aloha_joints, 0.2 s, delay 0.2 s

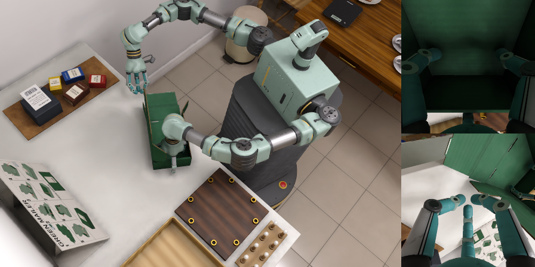R joints 86 64 -88 81 142 -84 -34, 542 -354 82, 15 53 -84, 30 78 55, 11, tips 0 -14 147, 12 7 147, -12 7 147. L joints 94 2 -107 69 -111 94 -132, 554 -23 20, 2 7 -100, -98 -18 -3, 99, tips 0 58 147, 50 -28 147, -50 -29 146. Torso joints 257. Base. Camera 953 569 1489, -33 -38 -86, -86 50 11
[1.643, 0.029, -1.860, 1.209, -1.946, 1.649, -2.300, 0.70, 0.000, 0.058, 0.147, 0.050, -0.028, 0.147, -0.050, -0.029, 0.146, 1.506, 1.114, -1.536, 1.418, 2.476, -1.470, -0.586, 0.08, 0.000, -0.014, 0.147, 0.012, 0.007, 0.147, -0.012, 0.007, 0.147, 0.257, 0.000, 0.000, 0.000]

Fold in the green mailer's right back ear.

[1.603, 0.018, -1.852, 1.191, -1.987, 1.647, -2.294, 0.71, 0.000, 0.058, 0.146, 0.050, -0.029, 0.146, -0.051, -0.029, 0.146, 1.484, 1.078, -1.569, 1.335, 2.484, -1.420, -0.684, 0.08, 0.000, -0.014, 0.147, 0.012, 0.007, 0.147, -0.012, 0.007, 0.147, 0.258, 0.000, 0.000, 0.000]
